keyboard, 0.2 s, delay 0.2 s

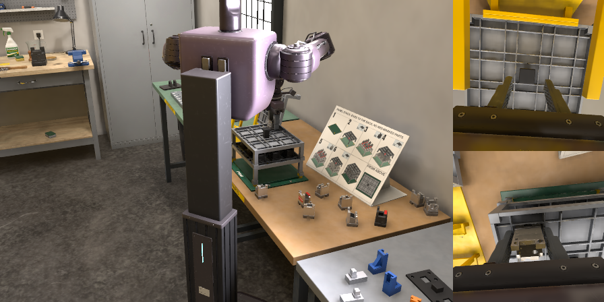R 202 722 1903, 1 100 0, 34 -1 -94, 48. L 144 721 2189, 82 49 30, -34 0 94, 50. Base. Camera 906, -1 41 91, 100 2 0

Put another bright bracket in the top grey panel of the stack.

R> r11 z8
